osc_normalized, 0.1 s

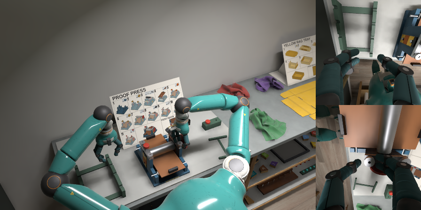R 382 -172 165, 1 0 -100, 100 -2 1, 33, tips 0 -26 145, 12 24 147, -12 25 147. L 448 168 221, -1 1 -100, -12 -99 0, 42, tips 0 30 145, 12 -29 147, -12 -29 147. Base. Camera -371 443 1177, 65 -42 -63, -54 -84 0

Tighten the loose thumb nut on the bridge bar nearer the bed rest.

[0.002, -0.007, -0.004, -0.006, 0.003, 0.360, 0.49, 0.000, 0.011, 0.002, 0.000, -0.013, 0.003, 0.000, -0.014, 0.003, 0.000, 0.000, 0.000, 0.000, 0.000, 0.000, 0.33, 0.000, 0.000, 0.000, 0.000, 0.000, 0.000, 0.000, 0.000, 0.000, 0.000, 0.000, 0.000]
